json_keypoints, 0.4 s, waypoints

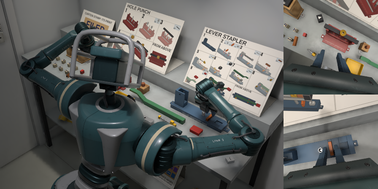R 518 -147 61, 44 0 -90, 0 -100 0, 23. L 367 467 181, 40 10 -91, 24 -97 0, 40. Base. Camera -554 -658 966, 61 54 -58, 66 -75 1
{"right": {"points": [464.8, -147.7, 168.5, 518.1, -125.7, 61.1, 518.3, -169.0, 61.0]}, "left": {"points": [319.3, 455.2, 290.7, 374.5, 438.4, 181.4, 360.1, 496.2, 181.5]}, "base": [0.0, 0.0, 0.000]}

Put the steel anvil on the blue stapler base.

{"right": {"points": [430.4, -204.8, 199.2, 475.0, -166.5, 91.0, 487.1, -220.5, 91.1]}, "left": {"points": [319.2, 455.1, 290.7, 374.3, 438.6, 181.4, 360.1, 495.8, 181.5]}, "base": [-0.1, 0.0, 0.000]}
